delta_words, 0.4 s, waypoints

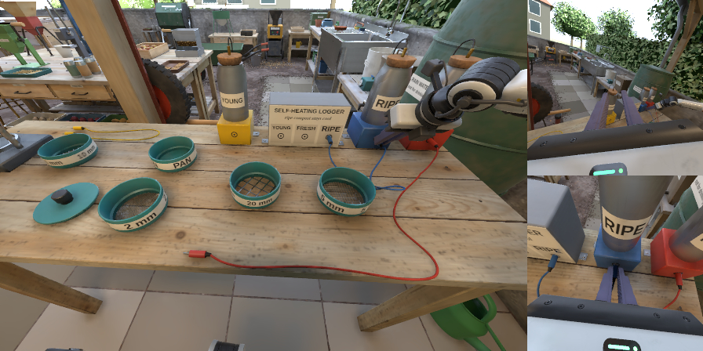R 350 304 468, 3 79 62, 100 0 -5, 11. L -351 -31 316, 68 9 73, 70 -41 -59, 30. Base. Camera 1217, 0 69 72, 100 0 0

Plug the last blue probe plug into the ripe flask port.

R right 2 up 1 away 16 tipaway 2 close 11 L down 1 away 2 tipaway 0 B500500500
